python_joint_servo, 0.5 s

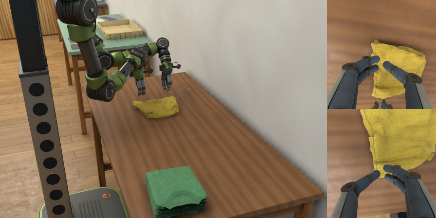R joints -46 9 96 22 -76 135, 401 151 83, 7 -6 -100, -1 -100 6, 7, tips 0 -11 143, 12 13 145, -12 14 145. L joints 4 16 85 46 -101 96, 561 161 84, -2 -10 -100, 0 -100 10, 7, tips 0 12 143, 12 -12 145, -12 -13 145. Torso joints 680. Base. Camera -49 -1675 876, 27 86 -43, 95 -31 -3
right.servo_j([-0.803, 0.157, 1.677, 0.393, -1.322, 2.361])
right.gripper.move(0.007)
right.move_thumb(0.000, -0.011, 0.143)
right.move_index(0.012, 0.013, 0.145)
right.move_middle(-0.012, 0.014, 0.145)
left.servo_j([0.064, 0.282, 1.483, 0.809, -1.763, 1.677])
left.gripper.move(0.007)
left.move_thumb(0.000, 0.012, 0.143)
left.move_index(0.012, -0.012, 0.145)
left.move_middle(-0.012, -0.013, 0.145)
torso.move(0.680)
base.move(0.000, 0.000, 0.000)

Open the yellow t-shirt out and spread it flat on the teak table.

right.servo_j([-0.841, 0.220, 1.505, 0.269, -1.294, 2.375])
right.gripper.move(0.017)
right.move_thumb(0.000, -0.018, 0.146)
right.move_index(0.012, 0.017, 0.147)
right.move_middle(-0.012, 0.017, 0.147)
left.servo_j([0.110, 0.269, 1.368, 0.895, -1.719, 1.573])
left.gripper.move(0.017)
left.move_thumb(0.000, 0.018, 0.146)
left.move_index(0.012, -0.016, 0.147)
left.move_middle(-0.012, -0.017, 0.147)
